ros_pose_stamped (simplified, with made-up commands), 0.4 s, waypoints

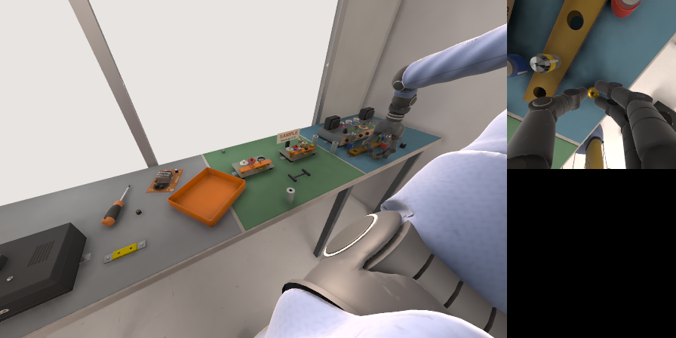R 272 -1007 29, 0 0 -100, -95 -30 0, 11, tips 0 -18 177, 15 15 178, -15 16 179. Base. Head -40 37. Camera 117 -66 487, 61 -51 -60, -65 -76 0
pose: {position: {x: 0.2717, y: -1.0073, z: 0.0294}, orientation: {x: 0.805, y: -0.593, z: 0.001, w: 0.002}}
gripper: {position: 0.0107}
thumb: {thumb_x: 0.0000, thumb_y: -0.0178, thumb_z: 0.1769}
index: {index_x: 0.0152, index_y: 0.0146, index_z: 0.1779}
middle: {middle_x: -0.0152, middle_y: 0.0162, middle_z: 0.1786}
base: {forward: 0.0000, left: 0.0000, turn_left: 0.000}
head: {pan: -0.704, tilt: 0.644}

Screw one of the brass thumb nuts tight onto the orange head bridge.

pose: {position: {x: 0.2838, y: -0.9842, z: 0.0793}, orientation: {x: 0.801, y: -0.598, z: -0.002, w: 0.004}}
gripper: {position: 0.0043}
thumb: {thumb_x: 0.0000, thumb_y: -0.0137, thumb_z: 0.1752}
index: {index_x: 0.0152, index_y: 0.0130, index_z: 0.1772}
middle: {middle_x: -0.0152, middle_y: 0.0127, middle_z: 0.1778}
base: {forward: 0.0000, left: -0.0001, turn_left: -0.001}
head: {pan: -0.703, tilt: 0.644}
